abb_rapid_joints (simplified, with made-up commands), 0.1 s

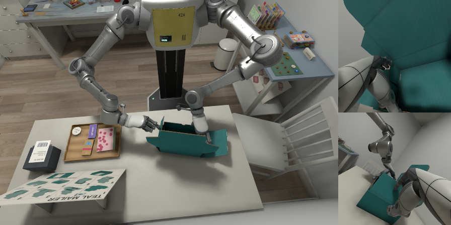R joints 30 56 -34 107 119 -38 -58, 600 -150 115, 18 59 -79, 23 75 62, 34, tips 13 16 134, 16 85 136, 7 47 80, -11 44 71. L joints 90 37 -118 112 33 -71 133, 645 80 64, 11 3 -99, -97 -23 -12, 104, tips 7 27 125, 25 -128 124, 7 -129 125, -11 -129 121. Torso joints 729. Base. Camera 964 -89 873, -51 3 -86, 8 100 -1
T_ROB_R: MoveAbsJ [29.8,55.9,-33.9,106.8,118.6,-37.8,-58.3], v10, fine, tool0;
T_ROB_R: g_MoveTo 33.5;
T_ROB_R: Set_thumb [12.9,16.2,134.2];
T_ROB_R: Set_index [16.2,84.7,135.5];
T_ROB_R: Set_middle [6.9,47.2,80.3];
T_ROB_R: Set_ring [-10.7,43.5,71.5];
T_ROB_L: MoveAbsJ [89.7,37.3,-118.2,112.0,32.8,-71.1,132.8], v10, fine, tool0;
T_ROB_L: g_MoveTo 103.7;
T_ROB_L: Set_thumb [6.7,27.1,125.2];
T_ROB_L: Set_index [24.7,-128.3,124.4];
T_ROB_L: Set_middle [6.6,-128.6,124.6];
T_ROB_L: Set_ring [-11.5,-129.4,121.3];
Set_torso [728.9];
Set_base [0.0,0.0,0.0];

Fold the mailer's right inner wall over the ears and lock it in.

T_ROB_R: MoveAbsJ [33.1,51.2,-36.4,103.0,117.5,-39.8,-59.3], v300, fine, tool0;
T_ROB_R: g_MoveTo 34.1;
T_ROB_R: Set_thumb [13.0,16.3,134.3];
T_ROB_R: Set_index [16.2,86.7,135.5];
T_ROB_R: Set_middle [6.9,47.2,80.7];
T_ROB_R: Set_ring [-10.7,43.5,72.0];
T_ROB_L: MoveAbsJ [89.6,37.2,-118.1,111.4,34.7,-69.6,131.6], v50, fine, tool0;
T_ROB_L: Set_thumb [6.8,28.7,124.3];
T_ROB_L: Set_index [24.7,-113.0,130.2];
T_ROB_L: Set_middle [6.6,-128.1,125.1];
T_ROB_L: Set_ring [-11.4,-128.9,121.7];
Set_base [0.0,0.1,0.0];
